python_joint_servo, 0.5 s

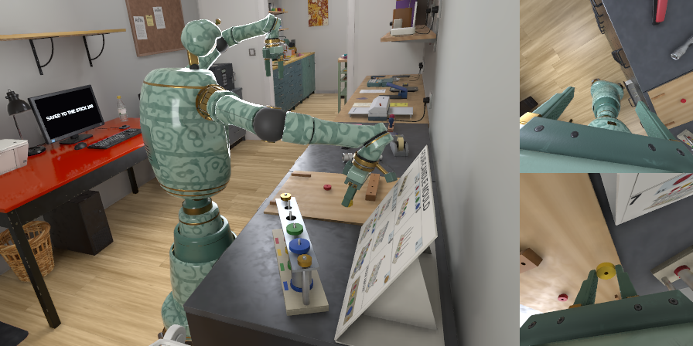R joints 61 90 -68 76 142 -110 76, 323 -592 70, -20 28 -94, -83 -56 2, 33. L joints 135 24 -101 85 165 -121 102, 474 111 368, 0 0 -100, 0 -100 0, 110. Torso joints 308. Base. Camera -294 -1334 569, 38 84 -38, 89 -44 -8
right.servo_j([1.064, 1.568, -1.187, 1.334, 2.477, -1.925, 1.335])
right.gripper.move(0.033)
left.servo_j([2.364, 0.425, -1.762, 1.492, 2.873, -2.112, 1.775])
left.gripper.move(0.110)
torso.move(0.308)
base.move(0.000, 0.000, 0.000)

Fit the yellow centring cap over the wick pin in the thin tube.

right.servo_j([1.137, 1.853, -1.287, 1.441, 2.597, -1.991, 1.209])
right.gripper.move(0.023)
left.servo_j([2.363, 0.425, -1.758, 1.492, 2.874, -2.116, 1.778])
